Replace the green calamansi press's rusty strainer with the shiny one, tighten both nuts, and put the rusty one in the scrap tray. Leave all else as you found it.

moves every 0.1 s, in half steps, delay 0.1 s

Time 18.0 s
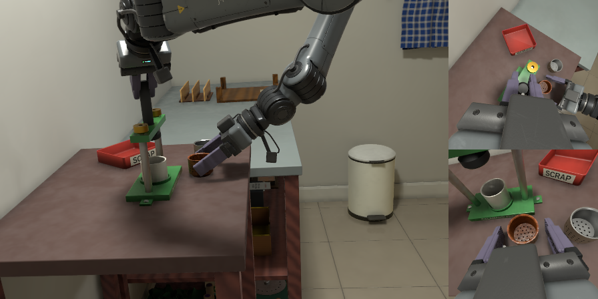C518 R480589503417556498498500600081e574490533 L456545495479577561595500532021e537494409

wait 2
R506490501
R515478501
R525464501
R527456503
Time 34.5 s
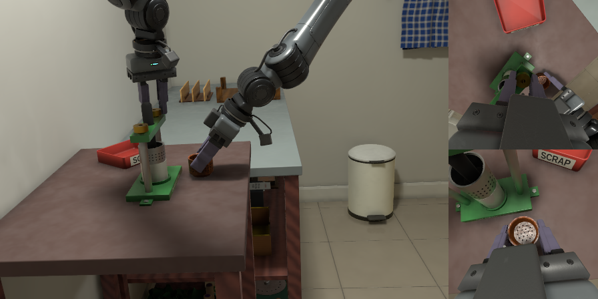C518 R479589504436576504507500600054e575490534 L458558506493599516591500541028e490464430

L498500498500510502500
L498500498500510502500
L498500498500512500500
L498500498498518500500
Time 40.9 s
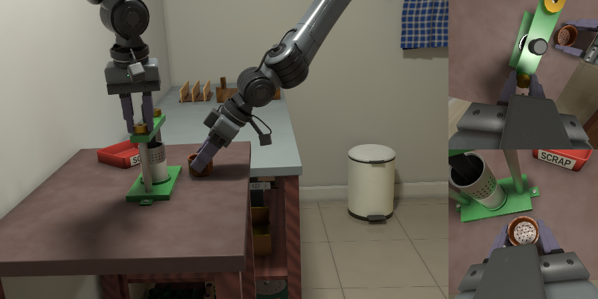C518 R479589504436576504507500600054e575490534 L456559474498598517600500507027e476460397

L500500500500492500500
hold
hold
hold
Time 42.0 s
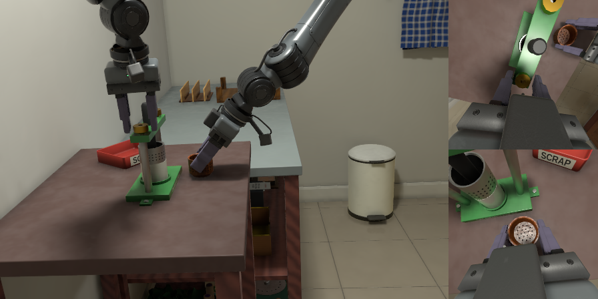C518 R479589503436576504507500600054e575490534 L456559474498598517600500508048e476460397

hold
hold
R500494500 L500496500
R500484500 L500486500
R495472507 L500470498
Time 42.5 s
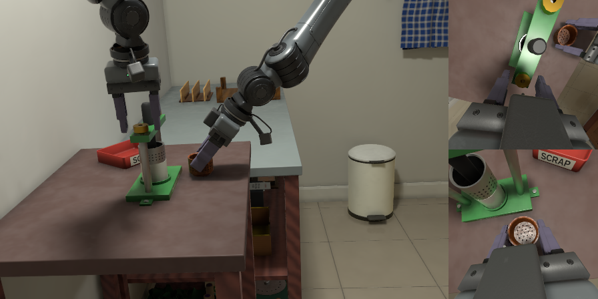C518 R479588503436576504507500600054e575490534 L457558474498598517600500508053e476460397

R487464517 L501454496502498500500
R474466534 L504446491504494501540
R461478550500502500500 L508446480509488504540
R448486565500504500500 L511452471515482505540
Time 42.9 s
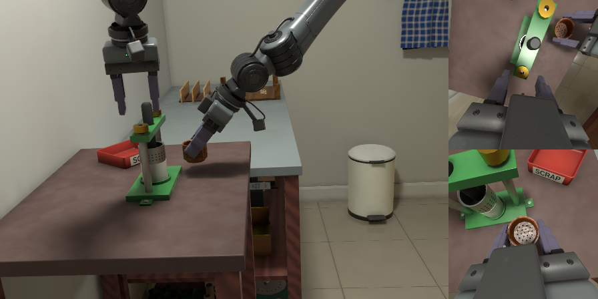C518 R475581509436577505507500600054e577488538 L457547473496598520599501512053e474457392

R437488574 L515464460520480506540
R431486575500504500500 L516470458522478506540e525502397
R421480564500506500500 L520472457524476506530e533500398
R412478552500506500500 L516474458524478506500
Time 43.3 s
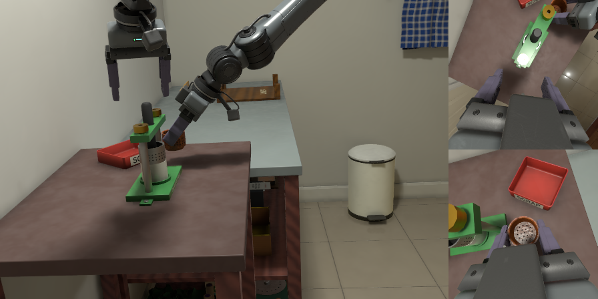C518 R461578525436576507510500599054e570488545 L461539464487594533596503528086e477457371

R407484545500506500500 L513478463521482504500
R408492540 L511482471516486501500
R413498533500504500500 L506486480511490502500
R428502528 L504492489506496501500
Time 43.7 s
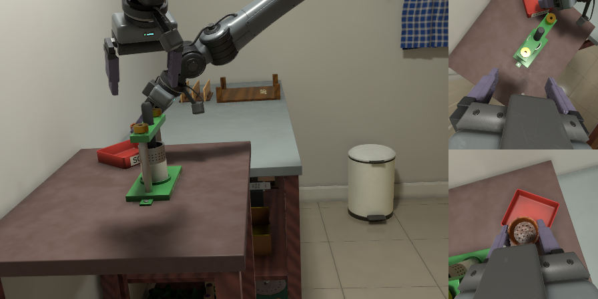C518 R440575534436576509514500599054e556490546 L463534457480588544591501541094e486457353

R453504519500502500500
R476502511 L500502500502500500500
R491500504 L500502502
hold
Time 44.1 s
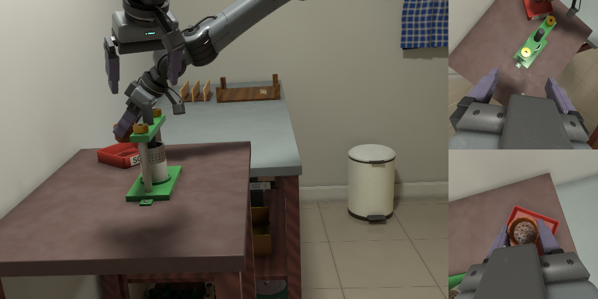C518 R431576538436577510515500599054e546491544 L464534456479587546591500542094e488457350

hold
hold
R500508502
R501518506
R501530506
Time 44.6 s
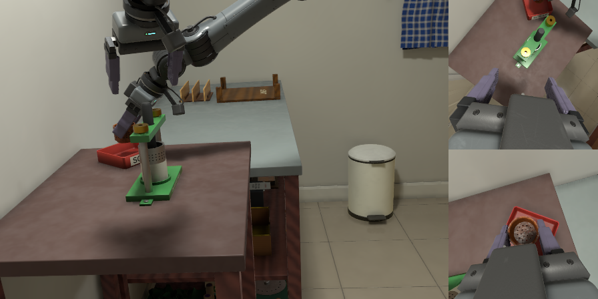C518 R431576538436577510515500599054e545491544 L464534456479587546591500542094e488457350

R501540504
R500538502
R500528500
R502520500
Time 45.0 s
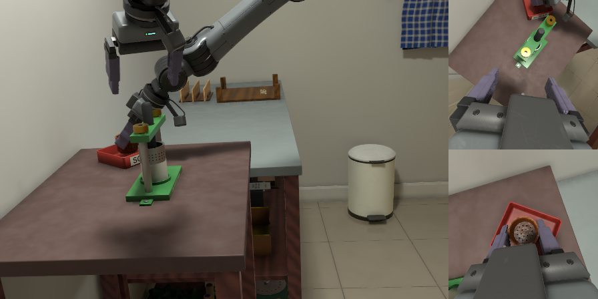C518 R431584539436576510515500599054e541492541 L464534456479587545591500542094e488457350

R500514500500500500511
R500508500
hold
hold
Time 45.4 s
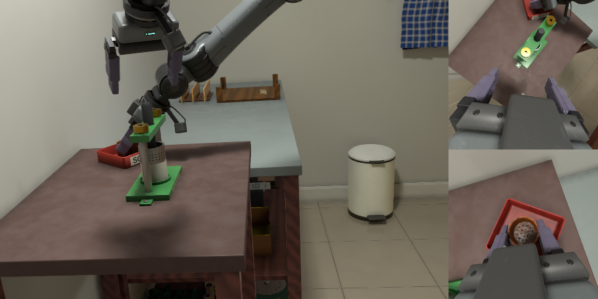C518 R431587539436576510515500599054e539492540 L464534456479587545591500542094e488457350

hold
hold
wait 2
R502490502
R504478499
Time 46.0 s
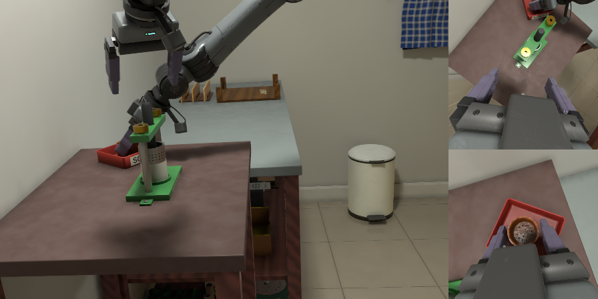C518 R431587539436576510515500599065e539492540 L464534456479587545591500542094e488457350

R506464499e525494522
R506452499500500500529e530492529
R506454501
R506462501
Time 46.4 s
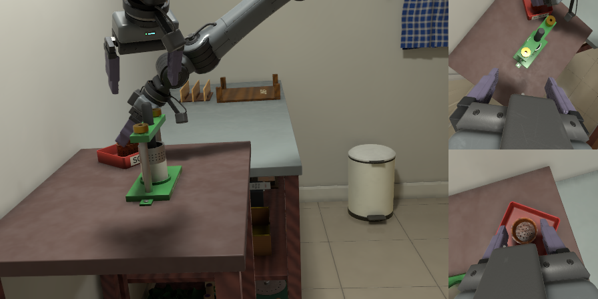C518 R432580539436576510515500599065e544491544 L464534456479587546591500542094e488457350

R509466496
R516464497
R524450497 L502500500
R532438496
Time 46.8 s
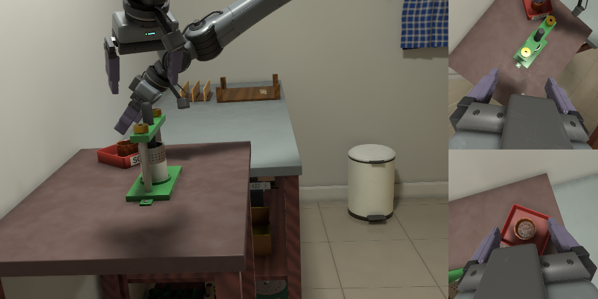C518 R435571538436577510515500599094e550490547 L464534456479587546591500542094e488457350

R532436496
R527442495
R520458496
R512476498
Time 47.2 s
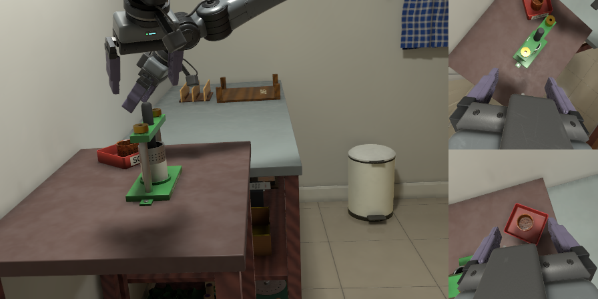C518 R442557537436577510515500599094e560487552 L464534456479587546591500542094e488457350

R504490499
hold
hold
hold
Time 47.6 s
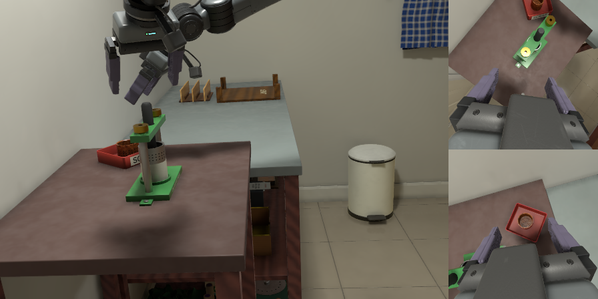C518 R443554537436576510515500599094e562486553 L464534456479587545591500542094e488457350

hold
hold
hold
hold
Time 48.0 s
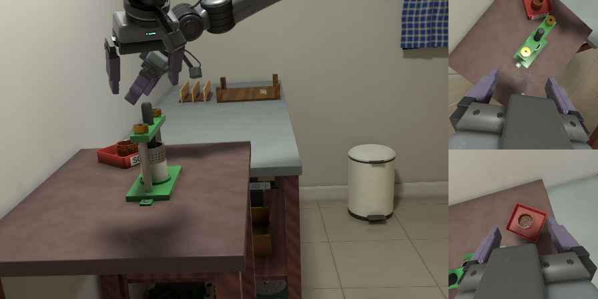C518 R443554537436576510515500599094e562486553 L464534456479587545591500542094e488457350

hold
hold
hold
hold
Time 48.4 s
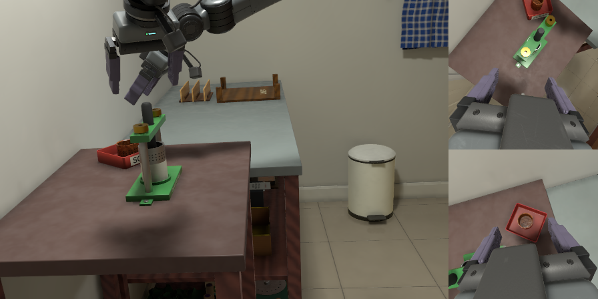C518 R443554537436576510515500599094e562486553 L464534456479587545591500542094e488457350

done
